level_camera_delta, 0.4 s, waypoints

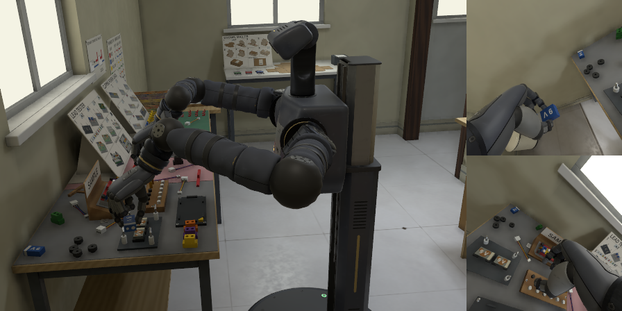R -273 487 1256, 0 100 0, -100 0 3, 20, tips 15 22 125, 15 72 125, 6 43 74, -10 40 66, -21 39 59. L -254 485 908, 0 100 0, 96 0 29, 11, tips 15 -29 124, 15 -65 125, 7 -45 63, -10 -43 56, -22 -42 51. Base. Camera 659, -1 35 94, 100 4 0

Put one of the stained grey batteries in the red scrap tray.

R492514392500490501501t500499500i500500500m500500500l500500500 L500500500500500500489t502486496i502513496m500500500r500501500l501501500 B500500500
